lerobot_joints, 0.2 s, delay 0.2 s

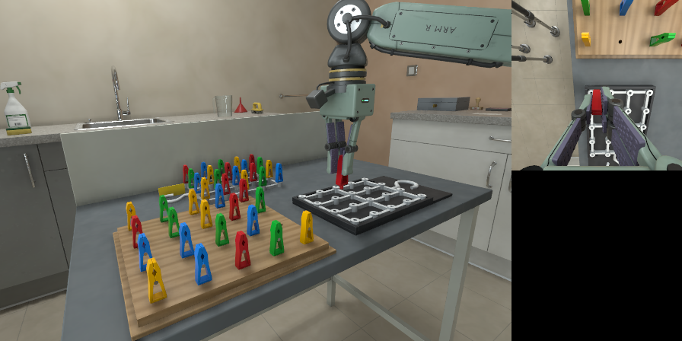R joints 60 106 -69 113 -66 102 -54, 635 1 142, 1 1 -100, 92 39 1, 12. Torso joints 545. Camera 146 228 281, 96 -11 -27, -13 -99 -4
{"j1.pos": 60.3, "j2.pos": 106.3, "j3.pos": -68.5, "j4.pos": 113.1, "j5.pos": -66.2, "j6.pos": 101.9, "j7.pos": -54.3, "grip.pos": 10, "t1.pos": 545.4}

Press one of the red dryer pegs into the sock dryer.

{"j1.pos": 66.0, "j2.pos": 103.7, "j3.pos": -74.7, "j4.pos": 118.0, "j5.pos": -70.8, "j6.pos": 96.5, "j7.pos": -57.8, "grip.pos": 6, "t1.pos": 544.9}
